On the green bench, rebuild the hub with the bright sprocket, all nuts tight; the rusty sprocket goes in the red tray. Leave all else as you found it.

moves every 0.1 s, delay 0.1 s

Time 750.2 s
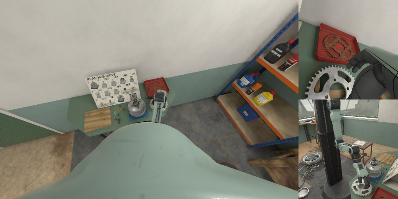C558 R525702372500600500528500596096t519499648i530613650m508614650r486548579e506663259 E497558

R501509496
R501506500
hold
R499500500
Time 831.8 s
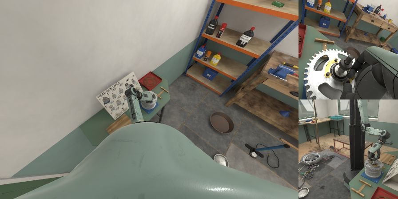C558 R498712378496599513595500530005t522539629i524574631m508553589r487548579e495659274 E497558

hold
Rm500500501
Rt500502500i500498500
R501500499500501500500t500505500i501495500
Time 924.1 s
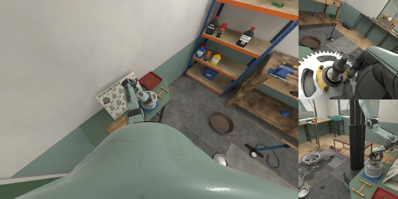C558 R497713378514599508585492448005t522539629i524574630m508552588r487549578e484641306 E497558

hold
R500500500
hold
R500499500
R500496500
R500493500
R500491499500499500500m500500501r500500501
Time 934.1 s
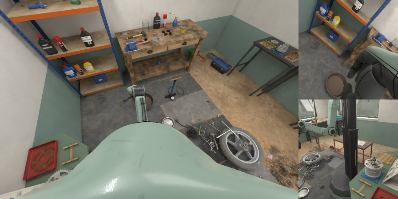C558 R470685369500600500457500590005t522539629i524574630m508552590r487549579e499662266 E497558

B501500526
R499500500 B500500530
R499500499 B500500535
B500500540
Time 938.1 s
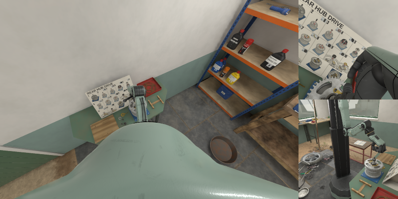C558 R470685369500600500457500590005t522539629i524574630m508552590r487549579e499662265 E497558

R496500493500494500500
R494506489500490500500
R490515484499485500500
R487523479499481499500
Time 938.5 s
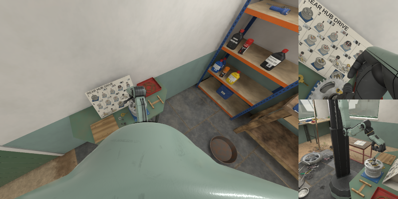C558 R467686365500600500447500585005t522539629i524574630m508552590r487549579e500662263 E497558

R484530474499477499500
R482533471498475499500
R482533471498475499500
R482532471499474499500
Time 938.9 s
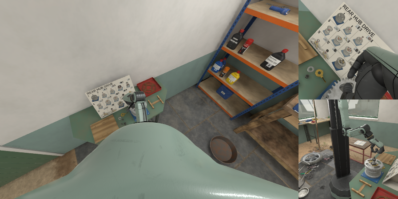C558 R460700353503600499421503561005t522539629i524574630m508552590r487549579e500663257 E497558

R483533472499474499500
R484535473499474499500
R484536475499474498500
R485537476499475498500
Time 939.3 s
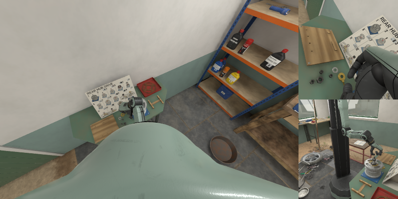C558 R453715341506600499403506524005t522539629i524574630m508552590r487549579e500663256 E497558

R488535479499477499500
R490532482500478500500
R491529485500481500500
R493527488500484499500
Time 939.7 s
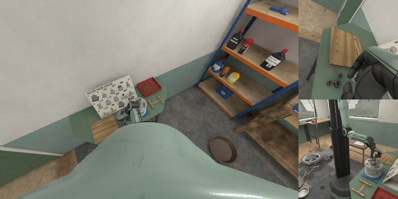C558 R448730332508600501401508489005t522539629i524574630m508552590r487549579e498663259 E497558

R495523491500489499500
R497519495500493500500
R499513498
R500508499
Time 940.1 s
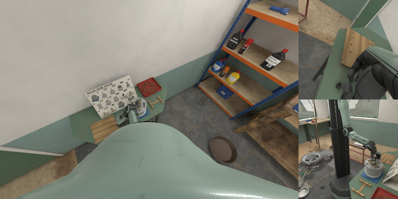C558 R446740329509600502404509474005t522539629i524574630m508552590r487549579e497662261 E497558

hold
hold
R500500500
hold
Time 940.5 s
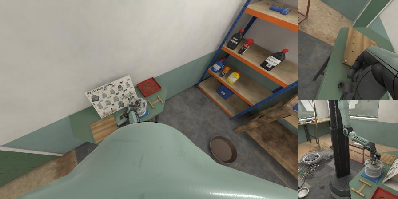C558 R446742329508600502404509474005t522539629i524574630m508552590r487549579e497662261 E497558

R501501500
R502504499500504500500
R504507498500508500500
R504508498500508500500
R502508499500505500500
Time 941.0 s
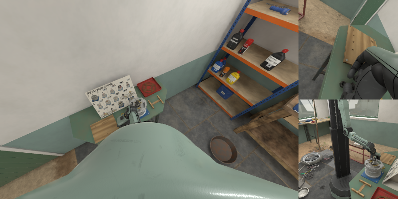C558 R447744328509600501402509482005t522539629i524574630m508552590r487549579e498663259 E497558

R501508499
R500505500500501500500
R500502500
hold
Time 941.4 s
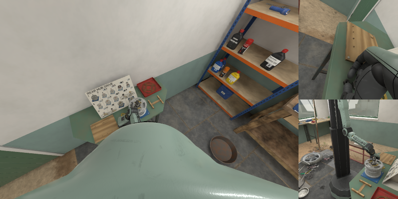C558 R447746328509600501401509485005t522539629i524574630m508552590r487549579e498663259 E497558

hold
hold
Rt501502500i500498500
Rt500505499i500495500
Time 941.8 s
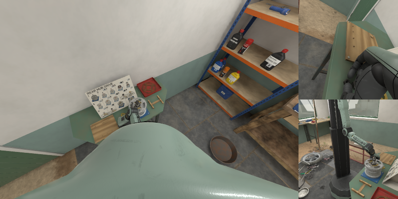C558 R447746328509600501402509485004t522540629i524573631m508552590r487549579e498663259 E497558

Rt500505500
Ri500495500
Rt500499499i500499499
Rt501501498i501497498m500500498r500500499
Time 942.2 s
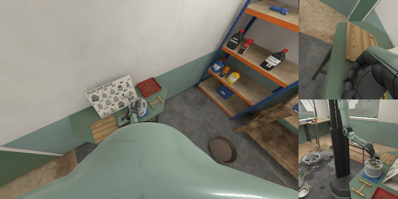C558 R447746328509600501402509485000t522542629i524570631m508552590r487549579e498663259 E497558

Rt501504497i501495497m500500496r500500496
Rt501506497i501495497
Rt501507497i501494497m500500496r500500496
R500497500m500500496r500500497
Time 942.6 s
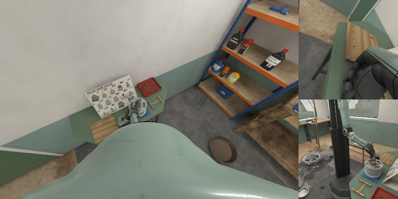C558 R447746328509600501402509485000t522542628i524569630m508552585r487549575e498663259 E497558

R500492501m500500496r500500497
R499485502500499500500m500500496r500501497
R498479503500497500500
R497471506500493500500m500500496r500501497
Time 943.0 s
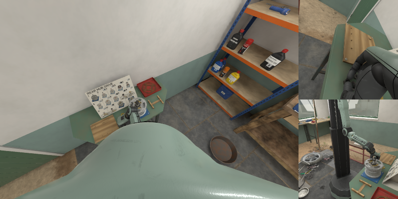C558 R447740329509600501402509483000t522542629i524569630m508552580r487550571e498663258 E497558

R495463511500490500500
R496457516500488500500m500501497r500501497
R498454520500486500500
R501456524499484500500
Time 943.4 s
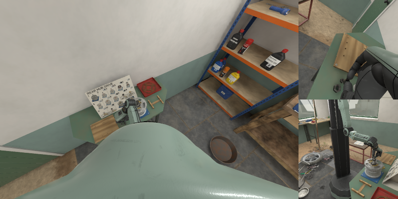C558 R445722335508600504406509466000t522542629i524569630m508553576r487551568e495661267 E497558

R505460527499484499500
R508467530499485499500
R510475533499486500500
R511484538499486500500
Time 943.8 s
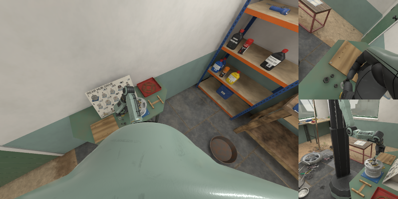C558 R449707348507600505417508445000t522542629i524569630m508553576r487551568e491655284 E497558

R513490543499487499500
R514495543500487499500
R515498539500487499500
R516499531500487499500
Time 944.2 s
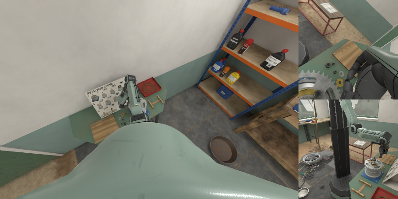C558 R455705366506600505430508429000t522542629i524569630m508553576r487551568e489642305 E497558

R518499524501488500500
R521500516501487500500
R522499510501486500500
R520500505501488500500
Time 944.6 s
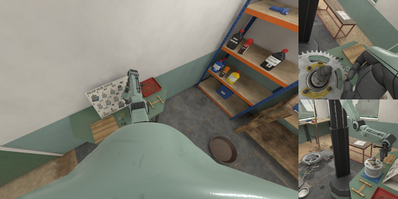C558 R463705374505600507446508416000t522542629i524569630m508553576r487551568e489633315 E497558

R517503501500490500500
R512506499500493499500
R507509499500496499500
R503509499
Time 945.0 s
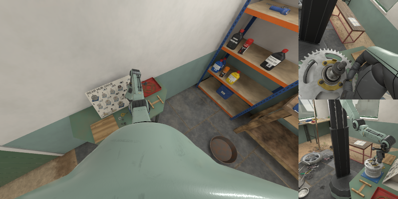C558 R469707374504600507456508411000t522542629i524569630m508553576r487551568e490632317 E497558

R501506500
R500503500
hold
hold
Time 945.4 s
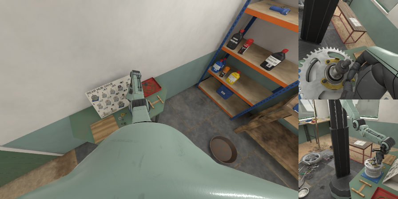C558 R469709374504600507456509411000t522542629i524569630m508553576r487551568e490632317 E497558

hold
R500502500
R500503500501500501500
R500503500
R500503499
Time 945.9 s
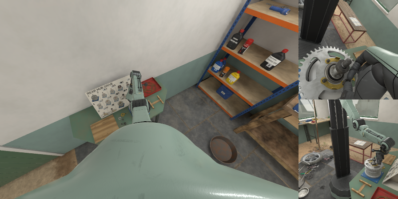C558 R469710374503600508456509411000t522542629i524569630m508553576r487551568e491632317 E497558

R499502500
R499502500
R500502500
R501501500500501500500
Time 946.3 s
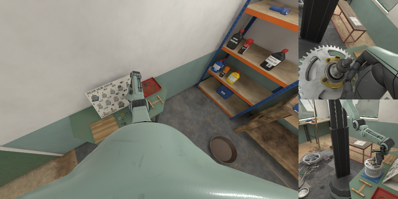C558 R469711374503600508456509411000t522542629i524569630m508553576r487551568e490632317 E497558

R501501500500508500500
R501501500500516500500
R501501501500524500500
R501501501500530500500
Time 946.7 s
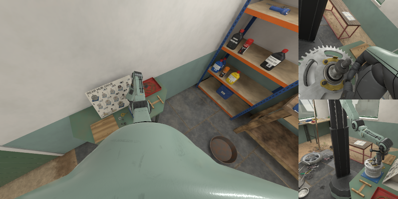C558 R469711375505600507437509423000t522542629i524569630m508553576r487551568e493635314 E497558

R501501501500533500500
R502501501500531500500
R501501501500519501500
R500501500500507501500
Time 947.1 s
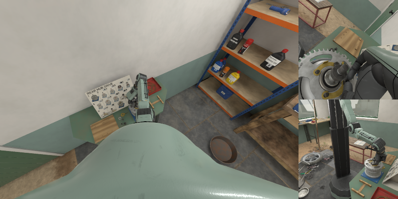C558 R469711375508600504412509454000t522542629i524569630m508553576r487551568e497642307 E497558

R501501500
hold
R500501499500501500500
R500501500500508500500
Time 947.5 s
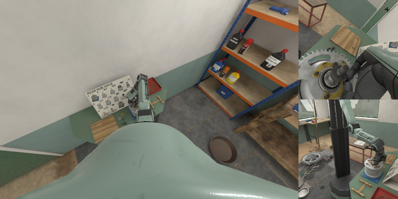C558 R470711375507600504411509456000t522542629i524569630m508553576r487551568e498643306 E497558

R501501500500516500500
R501501501500526500500
R501501501500532500500
R501501500501522500500
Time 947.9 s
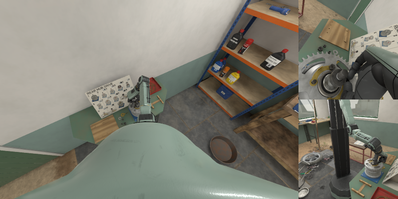C558 R470711375509600501401509490000t522542629i524569630m508553576r487551568e500649298 E497558

R501501500501508500500
R500501500500502500500
hold
hold
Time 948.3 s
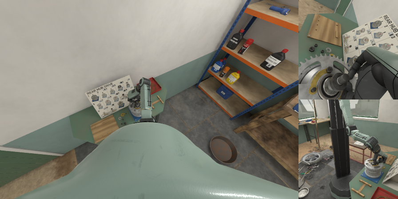C558 R470711375509600501400509497000t522542629i524569630m508553576r487551568e500650295 E497558

R500500500t501506497i501496499m500501499r500501500
R500498500500497500500t500502499i500499500m500501500
R499497499500482500500t500499500i500501500m500499500r500499500
R499497498500466500500m500499501r500499500
R499498499500459500500t500498500
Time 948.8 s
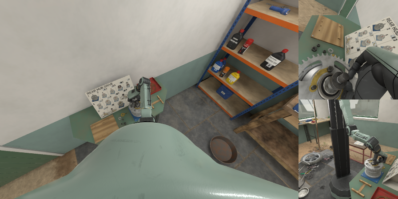C558 R470710375508600503403509478001t522542629i524570630m508553576r487551568e499646302 E497558

R499500499500457499500t500498500i499503500m500499505r500499505
R499500498500457499500t500498500m500500507r500499506
R499501498499458500500m500500507r500499507
R499502498499459500500i500501500m500500507r500499506
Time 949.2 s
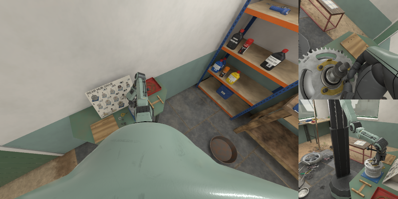C558 R469711374505600508436509424004t522540629i524573630m508552582r487549573e493635314 E497558

R500501499500472500500m500500505r500499505
hold
R500500500500499499500m500500502r500500502
Rm500500502
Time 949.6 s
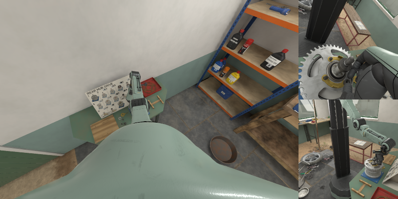C558 R469711374502600509464509407005t522539629i524573630m508552588r487548579e490631318 E497558

Rt500501500i500499500
R500500500t500505500i500496500
R500500500500501500500i500495500
R500500500500502500500t500504500i500495500
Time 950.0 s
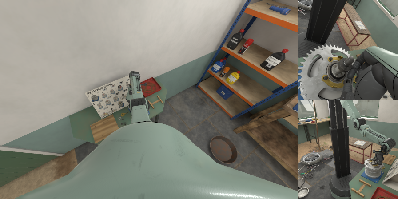C558 R469711374503600509464509407001t522541629i524571631m508552589r487548580e489631318 E497558

R500500499500502500500t500498499i501495500
R500500500500506500500t500501499i500498499
R500501501500512500500t501505497i501496497m500500497r500500497
R501501502500524500500t501510496i501493496m500500496r500500496
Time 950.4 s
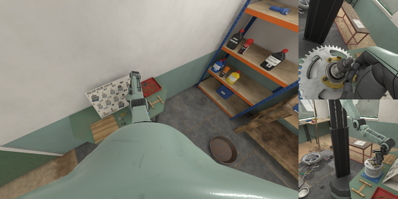C558 R469711374504600508457509410000t522541629i524569631m508552589r487548579e491632317 E497558

R501500502500536500500i501493496
R502500502500542500500i502492496m500500496r500500497
R502501502500543501500m500500496r500500497
R502501501501543501500i502491495m500500496r500500497
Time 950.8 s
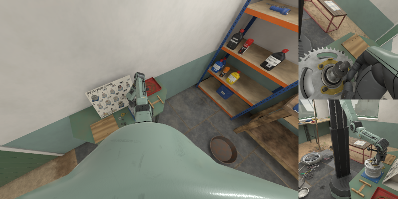C558 R469711375508600505417509446000t522542629i525569631m508552584r487549575e497642307 E497558

R502501501501543500500m500500496r500501497
R502501501500533500500m500500496r500501497
R501501500500515500500
Rm500501497r500501497
